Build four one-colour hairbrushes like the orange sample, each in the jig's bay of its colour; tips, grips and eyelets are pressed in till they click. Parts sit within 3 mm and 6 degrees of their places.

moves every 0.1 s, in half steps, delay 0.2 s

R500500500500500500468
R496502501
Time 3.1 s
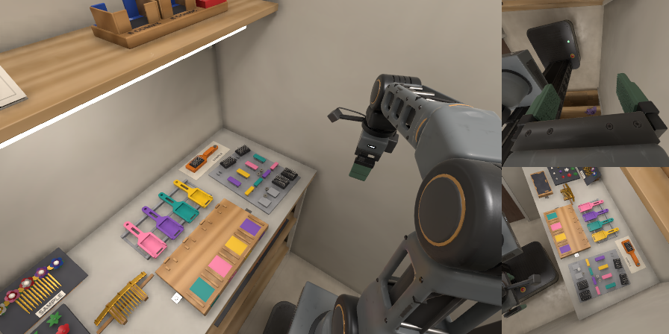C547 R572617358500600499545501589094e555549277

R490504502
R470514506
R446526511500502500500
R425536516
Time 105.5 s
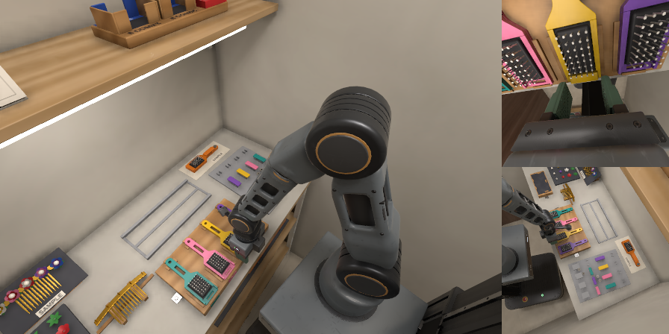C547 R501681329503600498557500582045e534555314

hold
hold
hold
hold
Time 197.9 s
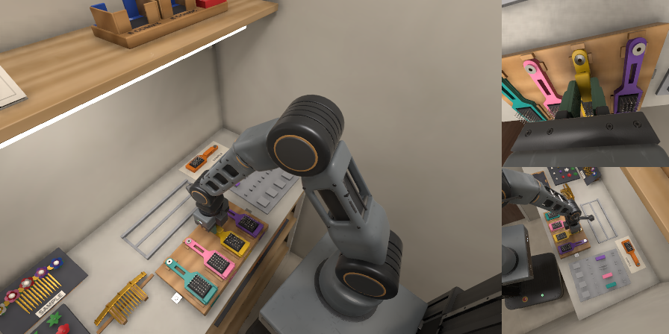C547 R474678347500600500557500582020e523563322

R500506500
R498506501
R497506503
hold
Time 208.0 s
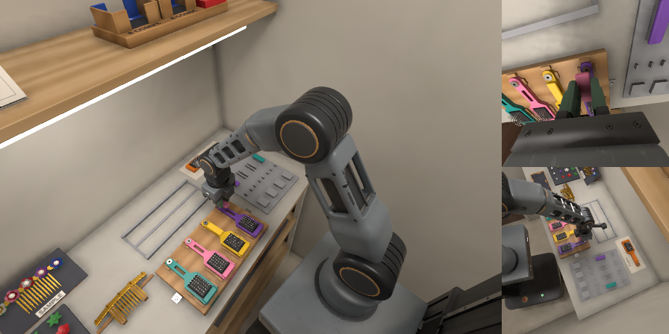C547 R477672364500600500559500581020e526563328

R457500405500498500500
R462504414500498500500
R469508426498498501500
R478514451498498501500
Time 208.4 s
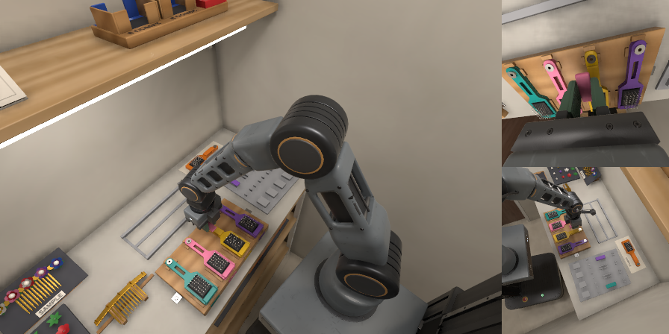C547 R468672343500600501558499581020e523562318

R488520472
R495522491
R499520498
R500514500
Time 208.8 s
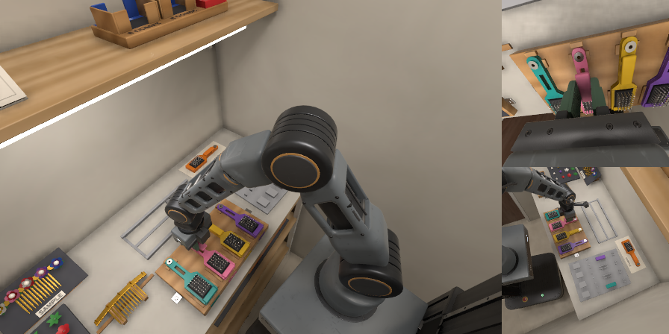C547 R463675332500600500557500582020e519563314

hold
hold
R500500500
hold
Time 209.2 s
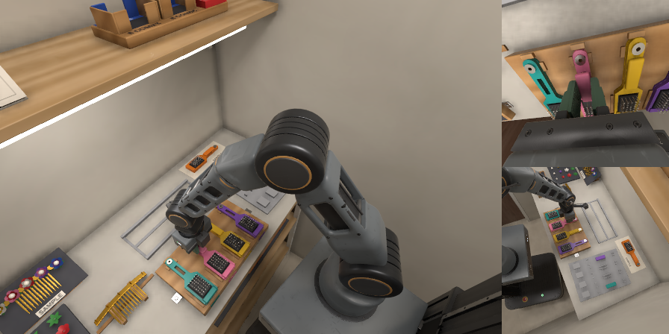C547 R463678331500600500557500582020e517565315

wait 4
R502504499
R502508499
R502510499
R500508500
R498506501
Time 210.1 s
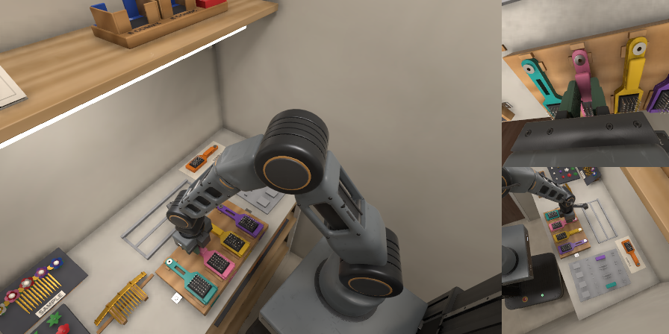C547 R463679331500600500557500582020e517565315

R497504503
R499504503
R500504500
hold
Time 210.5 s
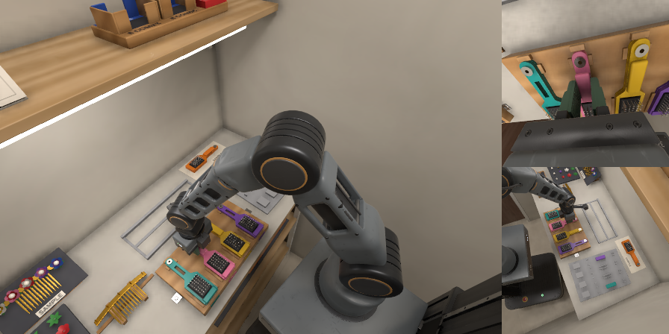C547 R463680331500600500557500582020e516566315

hold
hold
R500504500
R500506500500500500510
R500506500500500500509
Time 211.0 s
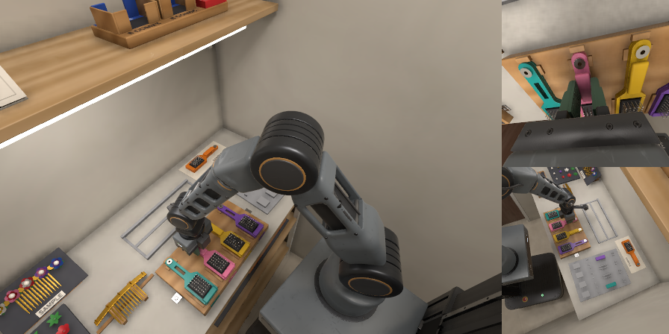C547 R463681331500600500557500582020e516566315

hold
hold
hold
hold
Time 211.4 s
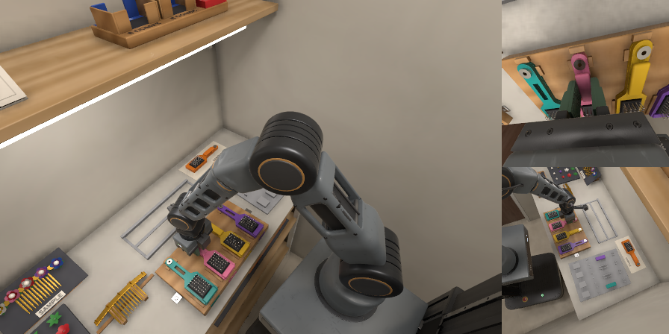C547 R463681331500600500557500582021e515566315

R500498500
R500490500
R500484500500500500480
R500486500
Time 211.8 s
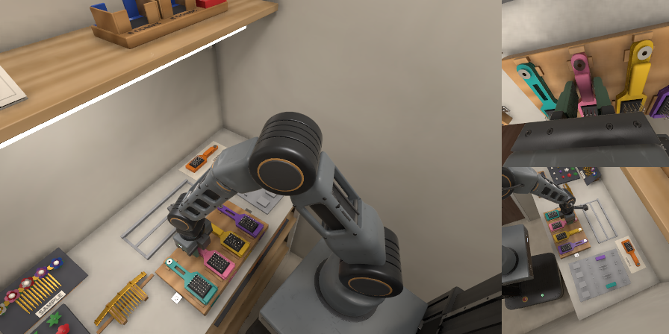C547 R463681331500600500557500582029e515566315

hold
hold
hold
hold
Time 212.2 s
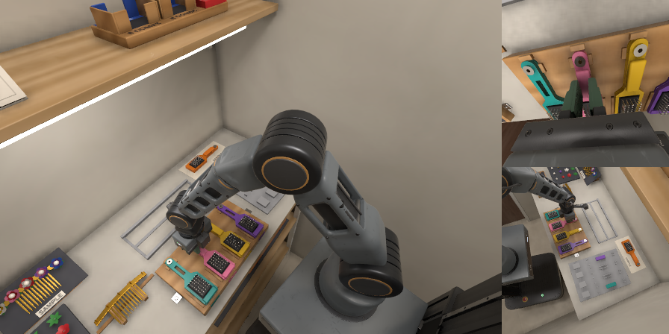C547 R463679331500600500557500582009e516565315

R500502500
R500506500
R500510500
R500516500
R500520500
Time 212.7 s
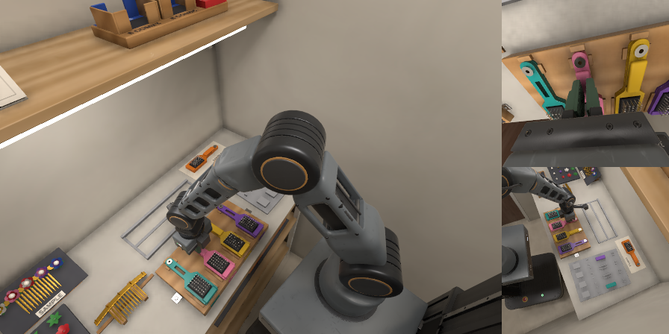C547 R463680331500600500557500582007e516565315

R500526500
R500528500
R500530500
hold
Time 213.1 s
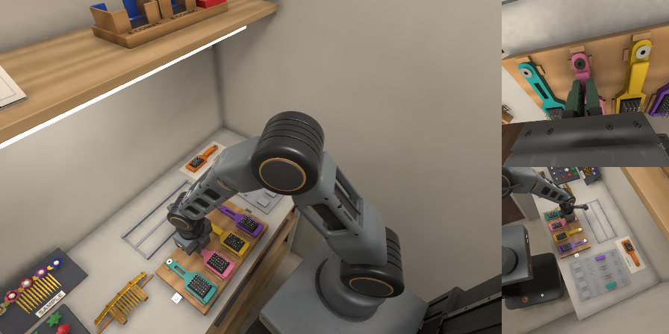C547 R463681331500600500557500582007e515566315

hold
R500520500
R500508500
R501484502
R502460506501500502524
R507458519
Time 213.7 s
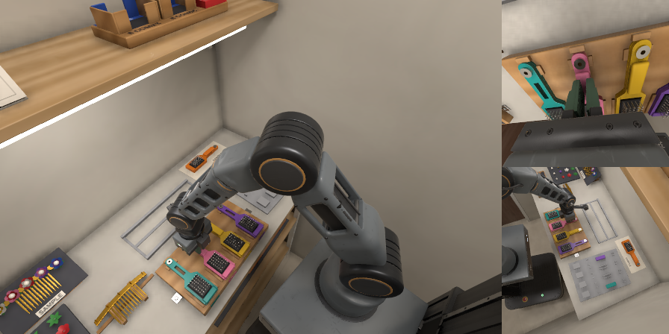C547 R463681331501600500557500582007e515566315

R514474538500502500500
R519490563
R525496582500502500500
R529500594500502500500
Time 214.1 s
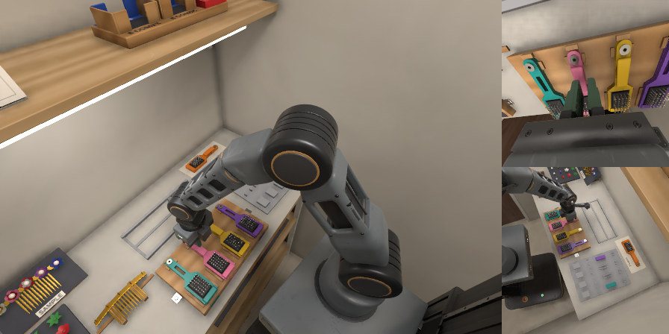C547 R465674335500600500557500582015e520563316

R531500597500504500500
R532500599
R531500597502502499500
R531502597502502499500
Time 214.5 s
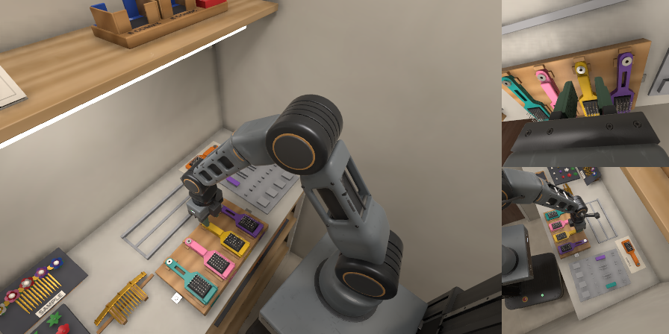C547 R470673355500600499559501581031e523564324

R532502599502504499500
R531500597
R531500597502502499500
R529500592502502499500
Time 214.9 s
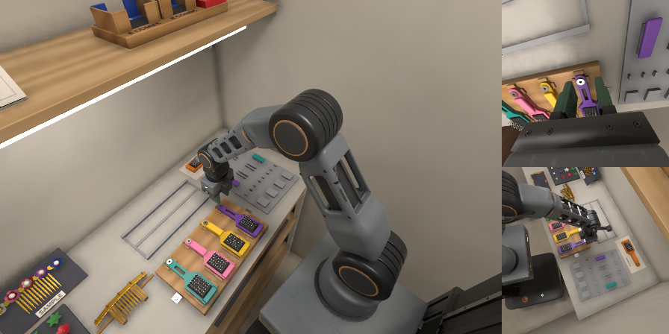C547 R477673376500600500561500580031e525567334

R526502584500504500500
R521510563
R512520540
R505532519
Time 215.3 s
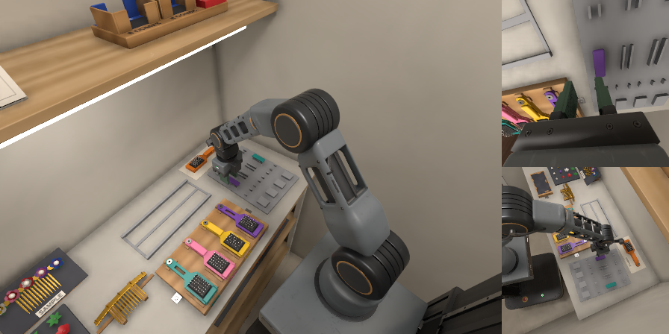C547 R483673396500600500562500578031e527572344

R500540506
R500534500
R499520498
hold
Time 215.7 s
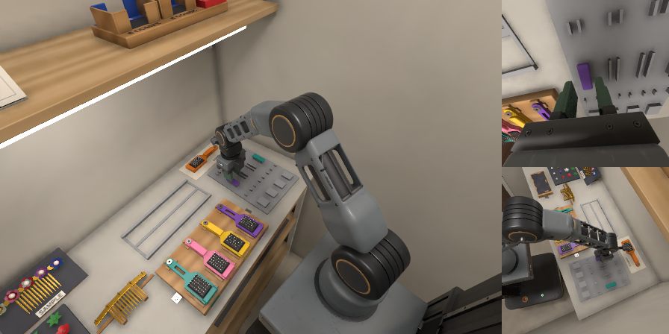C547 R485680401500600499563500578031e526577349

R500502500
R500500500
hold
hold
R500502500
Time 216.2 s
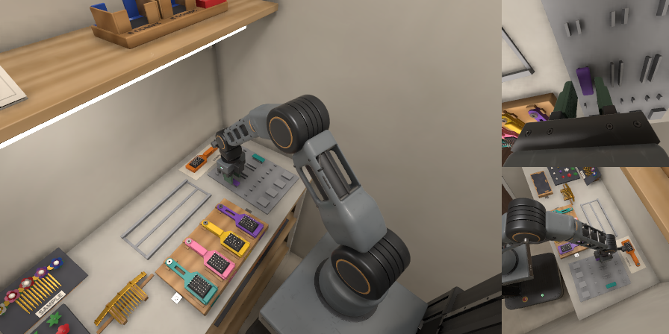C547 R485683401500600500563500578031e525578349

R500504500
R500508500
R500512500
R500516500
R500516500500498500500
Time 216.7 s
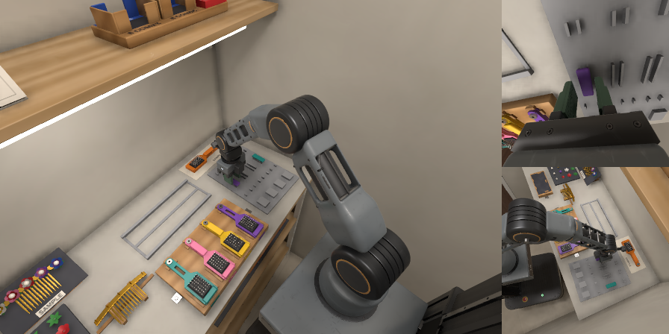C547 R485683401500600500563500578031e525579350

R500510500
R500504500
hold
R500500500500500500468
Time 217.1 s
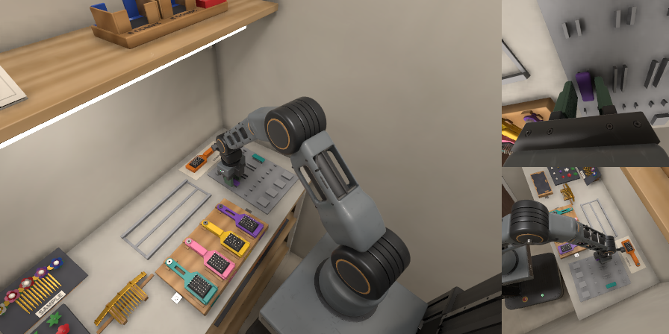C547 R485686401500600500562500579031e524580351

hold
hold
hold
hold
hold
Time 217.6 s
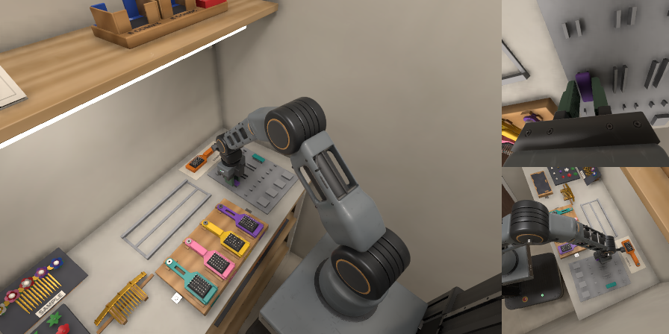C547 R485686401500600500562500579020e524580351

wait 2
R502492499
R502480499
R501460496
R500444487
